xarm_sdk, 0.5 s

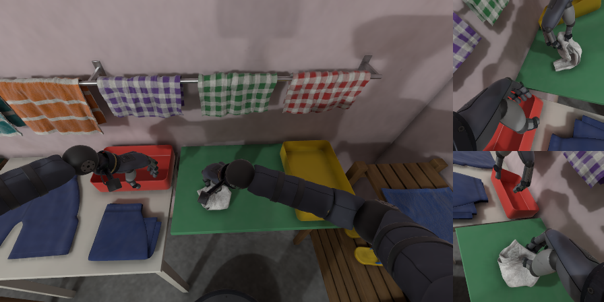R 478 44 915, 0 -1 -100, 77 64 0, 5, tips 16 40 123, 22 60 126, 4 59 125, -13 54 122, -28 55 109. L 498 270 943, 0 0 -100, -74 67 0, 46, tips 15 -16 124, 21 -78 125, 4 -77 125, -13 -78 121, -28 -80 109. Base. Head 0 50. Camera 127 0 1534, 64 0 -77, 0 -100 0
right.set_servo_cartesian([478.3, 43.7, 914.6, -179.8, 0.2, 130.0])
right.set_gripper_position(43)
right.move_thumb(16.4, 39.6, 122.7)
right.move_index(21.6, 59.5, 126.0)
right.move_middle(3.6, 59.4, 124.8)
right.move_ring(-12.8, 54.0, 122.1)
right.move_little(-27.5, 55.2, 109.1)
left.set_servo_cartesian([497.9, 270.3, 942.6, -179.9, 0.1, -132.0])
left.set_gripper_position(412)
left.move_thumb(15.5, -16.0, 124.4)
left.move_index(20.9, -77.5, 125.3)
left.move_middle(4.0, -77.4, 125.3)
left.move_ring(-12.6, -78.0, 121.3)
left.move_little(-27.7, -79.9, 109.4)
base.move(0.0, 0.0, 0.0)
head.move(0.0, 50.1)

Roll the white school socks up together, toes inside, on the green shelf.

right.set_servo_cartesian([488.7, 20.0, 944.2, -184.2, -0.2, 133.4])
right.set_gripper_position(0)
right.move_thumb(17.3, 54.7, 116.7)
right.move_index(20.5, 47.0, 121.7)
right.move_middle(3.9, 54.7, 122.8)
right.move_ring(-12.8, 53.7, 122.0)
right.move_little(-27.4, 55.1, 109.1)
left.set_servo_cartesian([498.0, 270.4, 942.5, -179.9, 0.1, -132.0])
left.set_gripper_position(410)
left.move_thumb(15.4, -16.3, 124.3)
left.move_index(20.9, -77.6, 125.3)
left.move_middle(4.0, -77.5, 125.2)
left.move_ring(-12.6, -78.2, 121.3)
left.move_little(-27.7, -80.1, 109.4)
base.move(-0.1, 0.0, 0.0)
head.move(0.1, 50.1)
